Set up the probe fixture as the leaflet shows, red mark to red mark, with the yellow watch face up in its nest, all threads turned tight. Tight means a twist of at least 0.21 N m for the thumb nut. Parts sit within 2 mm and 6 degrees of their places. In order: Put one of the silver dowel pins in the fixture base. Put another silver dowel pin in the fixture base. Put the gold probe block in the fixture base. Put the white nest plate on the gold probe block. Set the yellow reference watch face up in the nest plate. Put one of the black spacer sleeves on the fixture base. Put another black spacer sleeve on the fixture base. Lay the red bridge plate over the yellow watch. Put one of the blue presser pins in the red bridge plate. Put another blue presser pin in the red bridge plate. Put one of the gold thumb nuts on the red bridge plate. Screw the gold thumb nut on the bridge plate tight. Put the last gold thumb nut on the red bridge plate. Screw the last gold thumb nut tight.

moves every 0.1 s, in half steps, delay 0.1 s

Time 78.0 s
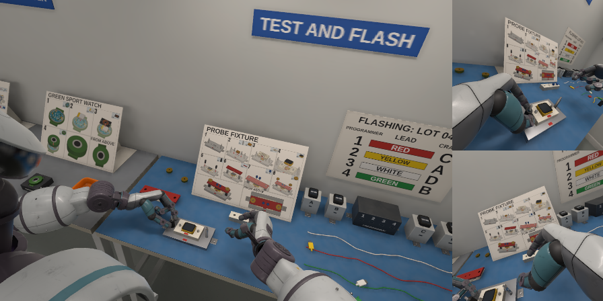C537 R516681398439562550563500577029t522524653i522592655m508554592e575620248 L458703417567563461445507417005t523459653i524423655m509445583e298680381

Lt500502500i500498500
Lt500505500i499495500m500500501
Lt499506500i499495500m500501504
Lm500502505
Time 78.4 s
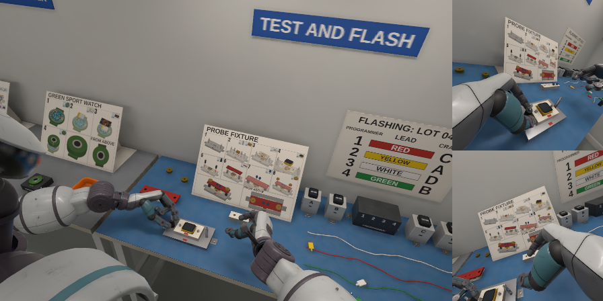C537 R516681398439562550563500577029t522524653i522592655m508554592e575620248 L458703417567563461445507417007t523461653i524422655m509445583e298680381

Lm500501505
Lm500501504
Lm500500503
Lm500500503
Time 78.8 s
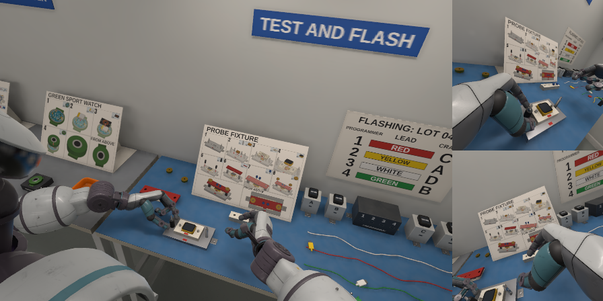C537 R516681398439562550563500577029t522524653i522592655m508554592e575620248 L458703417567563461445507417014t522466653i523417655m509447589e298680381

hold
L500498500m500499502
Lm500499502
L495488502500498500500
L486470507
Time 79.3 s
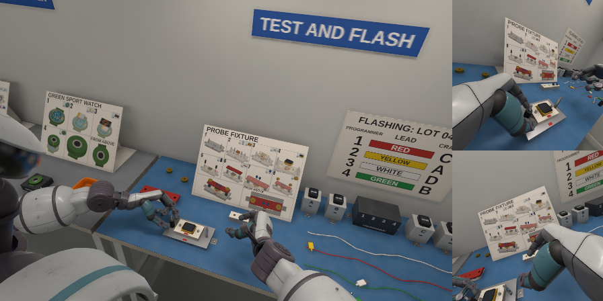C537 R516681398439562550563500577029t522524653i522592655m508554592e575620248 L458703417567563461445507417014t522466653i523417655m509446592e298680381

L466452513495492502500
L441442519489484504500
L424440522489478504500
L418440522494474499500
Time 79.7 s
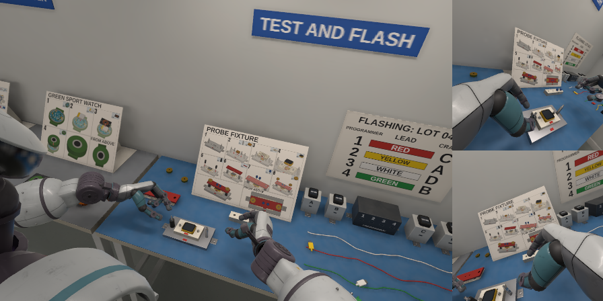C537 R516681398439561550563500577029t522524653i522592655m508554592e575620248 L449693421569562464452502412015t522466653i523417655m509446593e292675380

L425448519496476498500
L443462514498482499500
L466476511500490500500
L487490505
